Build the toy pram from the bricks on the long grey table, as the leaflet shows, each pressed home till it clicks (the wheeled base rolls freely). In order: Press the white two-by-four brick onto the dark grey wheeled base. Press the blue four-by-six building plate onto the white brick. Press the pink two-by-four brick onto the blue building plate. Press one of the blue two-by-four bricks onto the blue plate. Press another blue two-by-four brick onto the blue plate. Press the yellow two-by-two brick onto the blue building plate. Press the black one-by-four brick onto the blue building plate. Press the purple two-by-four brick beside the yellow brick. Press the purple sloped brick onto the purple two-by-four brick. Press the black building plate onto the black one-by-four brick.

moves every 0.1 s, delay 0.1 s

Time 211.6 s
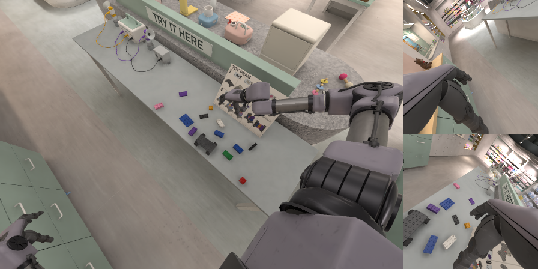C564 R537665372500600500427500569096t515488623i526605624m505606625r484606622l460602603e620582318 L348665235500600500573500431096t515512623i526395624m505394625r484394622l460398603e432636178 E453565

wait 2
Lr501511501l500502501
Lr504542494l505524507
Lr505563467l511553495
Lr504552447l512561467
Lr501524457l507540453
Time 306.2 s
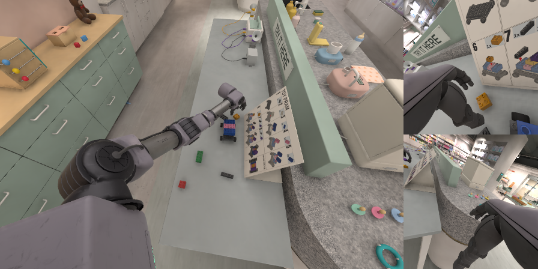C557 R588645187501596526576482562096t515488623i526605624m505606625r484606622l460602603e525585092 L560677410500600501417501445062t515492624i524416625m505415625r489460566l473463560e488623334 E568557

L504507498t500489500i499511500m500511500
L504508498t500491500i500505500m500505500
L503509498t500497500i500504500m500504500
L502510499500501500500t500498500
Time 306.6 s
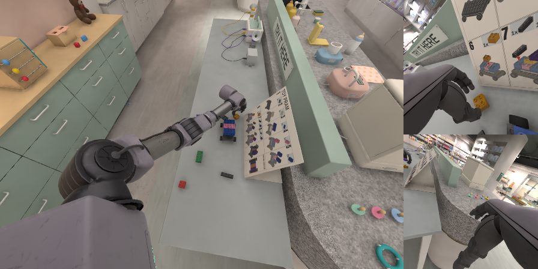C557 R588645187501596526576482562096t515488623i526605624m505606625r484606622l460602603e525585092 L561681409500600500416500445042t515481625i523425625m505424625r489460566l473463560e491622333 E568557

L501510500t500498500i500504500m500503500l500500499
L501509500t500499500i500501500m500501500l500499500
L501509500t500499500l500499500
L500507500l500500501
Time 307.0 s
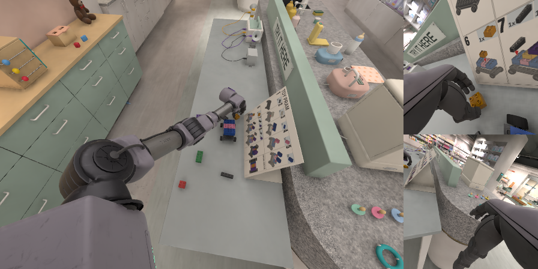C557 R588645187501596526576482562096t515488623i526605624m505606625r484606622l460602603e525585092 L561685409500600500416500446038t515480625i523427625m505426625r489460566l473462559e493621333 E568557

L500505500i500499500
L500505500
hold
L500501500
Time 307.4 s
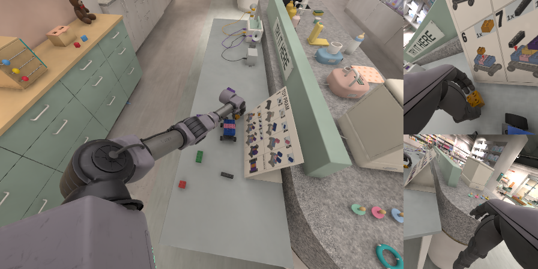C557 R588645187501596526576482562096t515488623i526605624m505606625r484606622l460602603e525585092 L562687409500600500416500446039t515480625i523426625m505426625r489460566l473462560e495619333 E568557

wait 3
Lt500496500i500504500m500503500
Lt500495500i499505500m500504500
Lt500495500i499505500m500504500
Lt500495500i499506500m500504500
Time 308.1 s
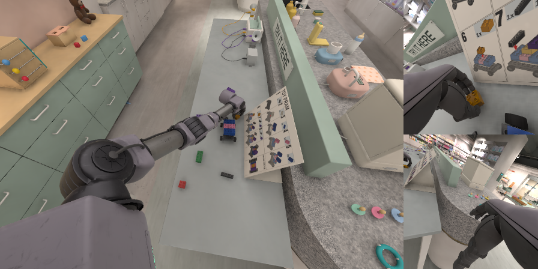C557 R588645187501596526576482562096t515488623i526605624m505606625r484606622l460602603e525585092 L561687409500600500416500446032t515477625i523430626m505429625r489460566l473462560e495620333 E568557

Lt500495500i499506500m500504500
Lt500500499i500501500m500504501
Lt501492498i500504499m500502499l500500499
Lt502480494i499509497m500507497r500500498l500500497
Lt503469489i499515495m500511494r500500497
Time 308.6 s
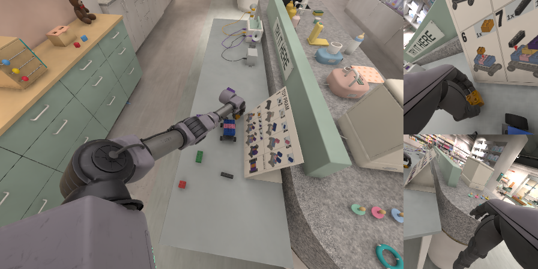C557 R588645187501596526576482562096t515488623i526605624m505606625r484606622l460602603e525585092 L562687409500600500416501446029t515476624i522432626m505432626r489460566l473462560e495620333 E568557

Lt503468489i499516495m500513495
L500493500i499517495m500514495r500500497l500500498
L500480500t504470489r500500497l500500498
L499466498500502500500l500500498
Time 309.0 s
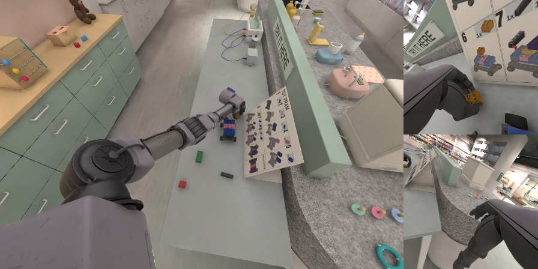C557 R588645187501596526576482562096t515488623i526605624m505606625r484606622l460602603e525585092 L562686409500600500416500446026t514473624i522433626m505432625r489460562l473462557e494620333 E568557

L496455493500505500500r500500497l500500498
L490454484500511500500
L484463471499519500500m500514494r500499497l500499498
L479477462499525500500
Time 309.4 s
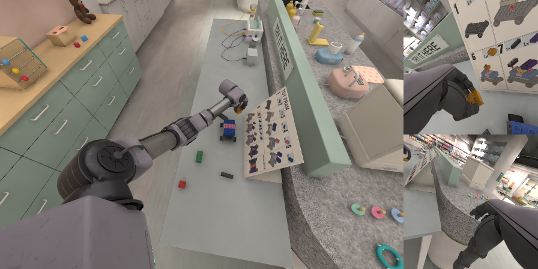C557 R588645187501596526576482562096t515488623i526605624m505606625r484606622l460602603e525585092 L560668405500600501412501453026t514473624i522433626m505432625r489460559l473462554e483625335 E568557

L478490461499526500500
L479497462499525500500r500499499l500499498
L482501466499523500500
L485503473499519500500
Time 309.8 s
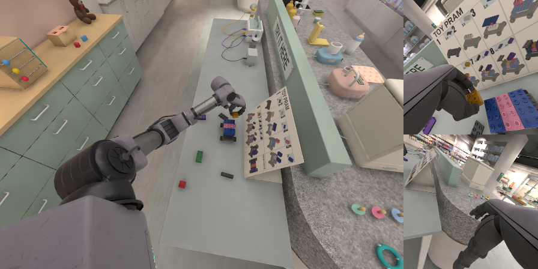C557 R588645187501596526576482562096t515488623i526605624m505606625r484606622l460602603e525585092 L550662389500600502401501488026t514473624i522433626m505432625r488458557l473461553e463628338 E568557

L488504479499515500500
L491505485499511500500
L495506491499506500500
L498506496499503500500
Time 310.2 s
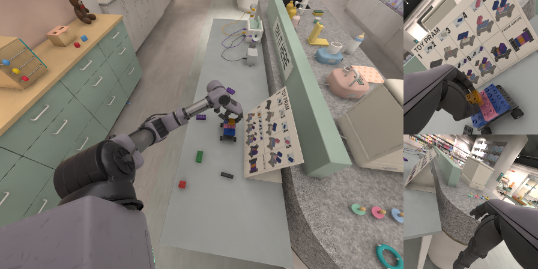C557 R588645187501596526576482562096t515488623i526605624m505606625r484606622l460602603e525585092 L545664379501600501401500511026t514473624i522433626m505432625r488458556l472461551e454627340 E568557

hold
hold
hold
hold
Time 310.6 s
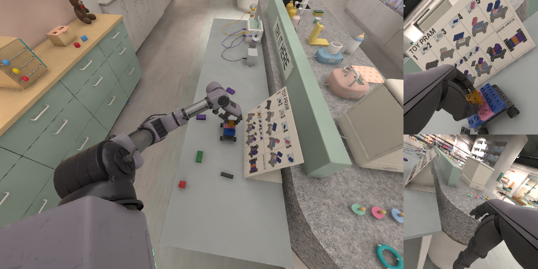C557 R588645187501596526576482562096t515488623i526605624m505606625r484606622l460602603e525585092 L544665378501600500401500514026t514473624i522433626m505432625r488458556l472461551e454628339 E568557

hold
L498501500498499500500
L497501499497497499500
L497501499497496499500
L498502499498497499500
L499503499
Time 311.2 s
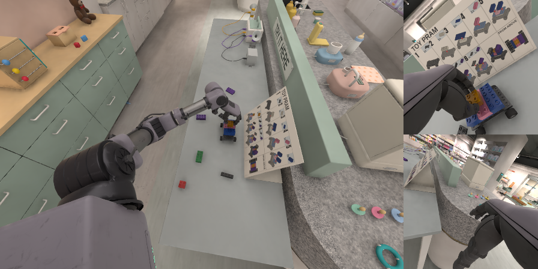C557 R588645187501596526576482562096t515488623i526605624m505606625r484606622l460602603e525585092 L543665378501600497401502510026t514473624i522433626m505432625r488458556l472461551e452627340 E568557

L500503500499499500500
L500503500
L500502500
Lt505470489i499517494r500499499l500499499
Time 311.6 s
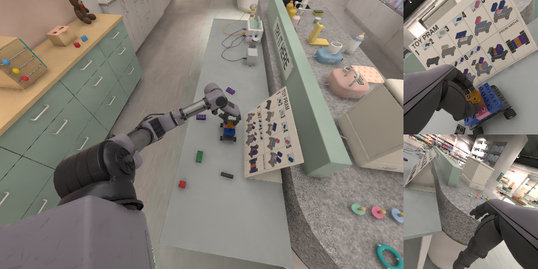C557 R588645187501596526576482562096t515488623i526605624m505606625r484606622l460602603e525585092 L543667378502600496400502508026t514473624i522433626m505432625r488458556l472461551e451627340 E568557

hold
hold
hold
hold
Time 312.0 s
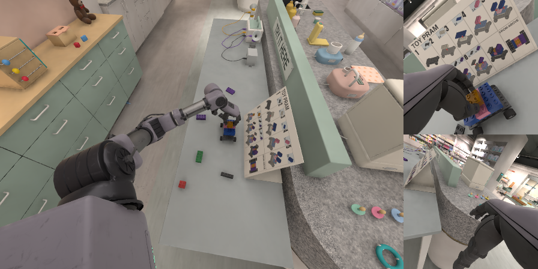C557 R588645187501596526576482562096t515488623i526605624m505606625r484606622l460602603e525585092 L543667378502600496400502508025t515473624i522433625m505433625r488457556l472460550e451627340 E568557

hold
L500502500
L499505500
L498506500
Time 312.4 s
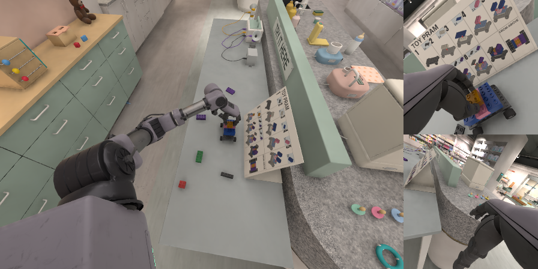C557 R588645187501596526576482562096t515488623i526605624m505606625r484606622l460602603e525585092 L543667378502600496400502508025t515473624i522433625m505433624r488457555l472460550e451627340 E568557

L497508500
L496509499
L496510499
L495511499
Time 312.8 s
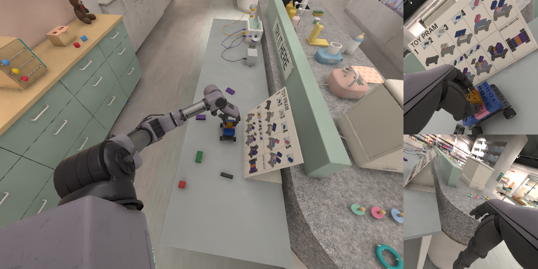C557 R588645187501596526576482562096t515488623i526605624m505606625r484606622l460602603e525585092 L543668378502600496400503509025t515473624i522433625m505432624r488457555l472460550e450628339 E568557

L499501499500500500500
Lt503470489i499517495m500514495
L499502498
hold
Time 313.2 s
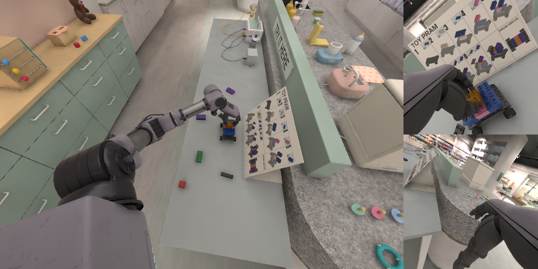C557 R588645187501596526576482562096t515488623i526605624m505606625r484606622l460602603e525585092 L543668378503600496400503509025t515472624i522432625m505432624r488457555l472460550e451628339 E568557

hold
hold
hold
hold
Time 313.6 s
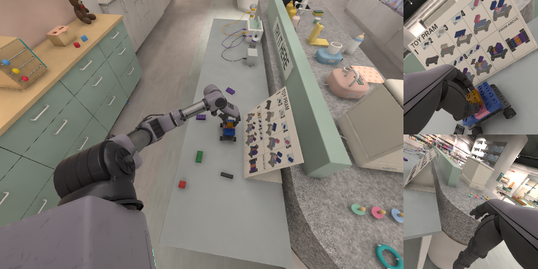C557 R588645187501596526576482562096t515488623i526605624m505606625r484606622l460602603e525585092 L543668378503600496400503509025t515472624i522432625m505432625r488457555l472460550e450628339 E568557

L499501500500500501500t502479493i499512497m500510497
Lt501494498i500504499m500503499
L499500499t500501500i500499500m500499500
hold
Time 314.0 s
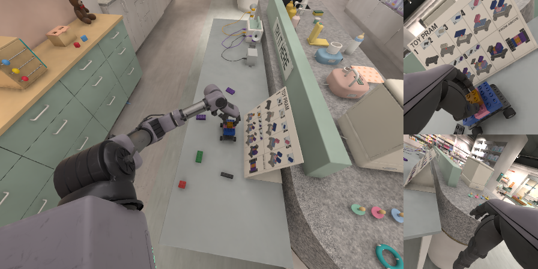C557 R588645187501596526576482562096t515488623i526605624m505606625r484606622l460602603e525585092 L543668378502600496400502509026t515473624i522432625m505431625r488457555l472460550e451628339 E568557

L499500500i500499500
L499499500t500501500m500499500
L499497500t500503500i500497500m500497500
L500494500t500506500i500496500m500495500r500501503l500501503
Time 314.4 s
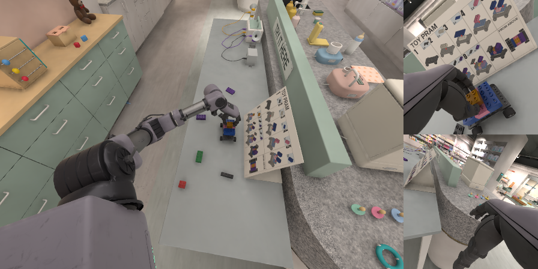C557 R588645187501596526576482562096t515488623i526605624m505606625r484606622l460602603e525585092 L543668378502600496400502509031t515475624i523429626m505429625r488457555l472460550e450627340 E568557

L500485499t500505500i500496499r500501505l500501504
L500477495t500503500i500499499r500501505l500501505
L498478481500501500500i500501500m500501500r500501505l500501505
L497486464500502500500r500501505l500501504
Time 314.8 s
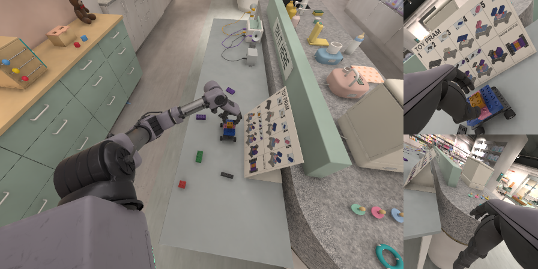C557 R588645187501596526576482562096t515488623i526605624m505606625r484606622l460602603e525585092 L542660376502600496400502509040t515480624i523426625m505425625r488458560l473461555e447624342 E568557

L495497452501502501500m500502500r500501504l500501503
L495507448501502501500r500501503l500501502
L495511447500502500500
L495511446500502500500
